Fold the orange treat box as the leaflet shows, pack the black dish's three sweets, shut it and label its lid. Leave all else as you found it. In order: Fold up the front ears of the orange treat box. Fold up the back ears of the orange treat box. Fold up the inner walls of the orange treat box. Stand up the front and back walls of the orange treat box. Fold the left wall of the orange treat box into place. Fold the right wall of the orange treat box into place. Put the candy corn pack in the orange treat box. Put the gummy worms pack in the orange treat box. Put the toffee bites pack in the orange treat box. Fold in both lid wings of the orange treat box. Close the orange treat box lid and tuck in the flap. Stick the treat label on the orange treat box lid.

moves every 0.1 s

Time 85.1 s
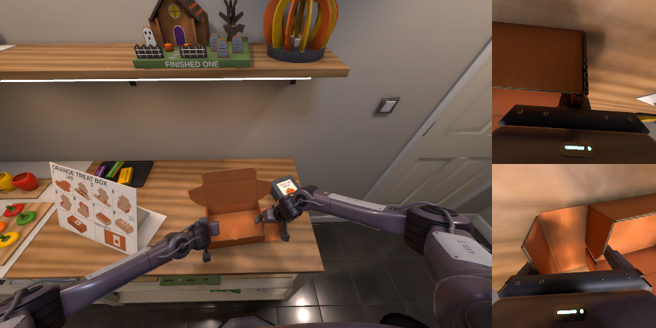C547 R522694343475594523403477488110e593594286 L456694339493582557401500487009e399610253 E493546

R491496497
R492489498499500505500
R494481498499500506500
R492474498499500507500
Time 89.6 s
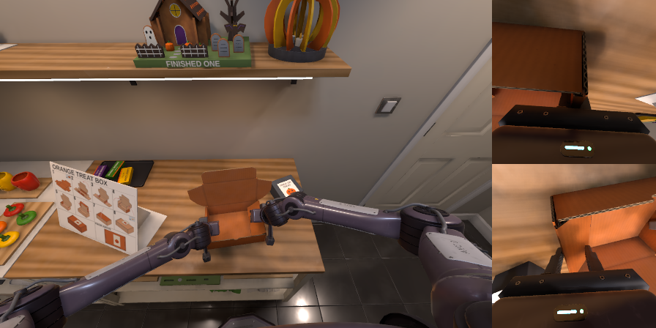C547 R510686345479588543402483487041e591596286 L456693339492582557401500487009e399610253 E493546

R499510505513501488500
R499510505512501490492
R502510503507501494500
R502511501503500497500
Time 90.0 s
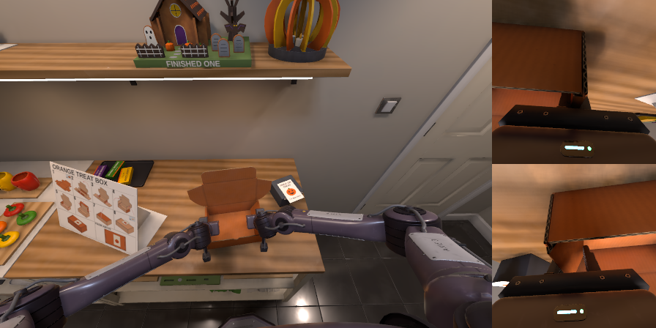C547 R510690347492582556401499487034e586599288 L456693339492582557401500487009e399610253 E493546

R505509500501500495497
R507507499501500490490
R508505499501500490490
R507505499501500493490
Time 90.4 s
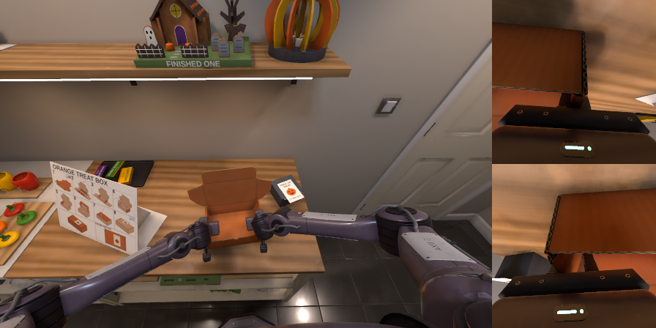C547 R512692347501582558401510487029e583600289 L456694339492582557401500487009e399610253 E493546

R505504499500500496490e494500504
R504504499500501498490
R502503499500501503490
R501503499499501508490
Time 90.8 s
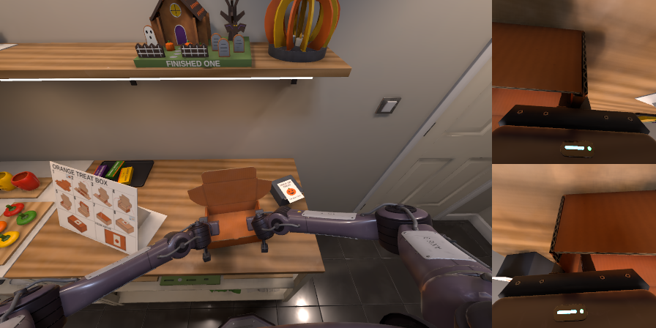C547 R513692347500582557401509486022e584599289 L456693339492582557401500487009e399610253 E493546

R500502499499501509490
R501502499500501509490
R501502499500501510491
R502502499500500510492
